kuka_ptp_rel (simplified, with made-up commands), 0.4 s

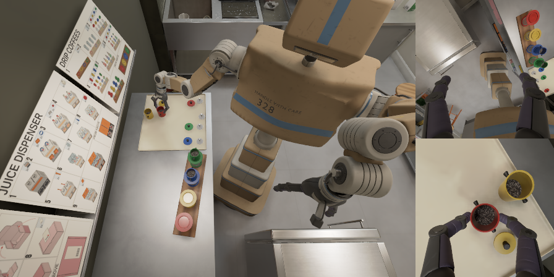R joints 5 28 116 50 -16 -79 -1, 56 -694 58, 34 -4 -94, -10 -99 0, 46, tips 0 -31 146, 0 31 146. L joints 143 6 -122 85 -73 55 -108, 383 143 559, 0 0 -100, 0 -100 0, 126, tips 0 75 146, 0 -74 147. Torso joints 707. Base. Camera 601 -48 1134, -41 -22 -89, -47 88 0

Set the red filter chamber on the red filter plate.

R: PTP_REL {A1 3.53, A2 -2.60, A3 -0.84, A4 10.75, A5 -1.10, A6 -7.15, A7 1.98}
R: GRIP(31.2)
L: PTP_REL {A1 -0.02, A2 0.01, A3 -0.06, A4 -0.04, A5 0.01, A6 0.00, A7 -0.06}
